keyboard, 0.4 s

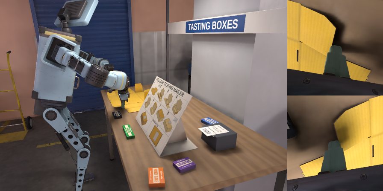R -166 499 1285, -8 96 26, -30 -28 91, 0. L -307 499 1701, 10 96 -26, -31 28 91, 0. Base. Camera 1326, -1 31 95, 100 4 0

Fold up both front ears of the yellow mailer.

R> a10 r30 w30 i4 j1 L> d11 r29 s31 k4 l1
